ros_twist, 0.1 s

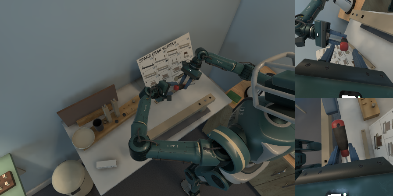R 472 23 205, -17 60 -78, 99 9 -14, 29. L 471 108 249, 1 -87 -50, -17 49 -86, 56. Base. Camera 22 588 1220, 42 -29 -86, -56 -83 0

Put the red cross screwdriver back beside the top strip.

right_twist: {linear: {x: 0.000, y: 0.000, z: 0.000}, angular: {x: 0.00, y: 0.00, z: 0.00}}
right_gripper: {position: 0.000}
left_twist: {linear: {x: 0.001, y: 0.035, z: 0.023}, angular: {x: 0.00, y: 0.00, z: 0.00}}
left_gripper: {position: 0.056}
cmd_vel: {linear: {x: 0.000, y: 0.000}, angular: {z: 0.00}}
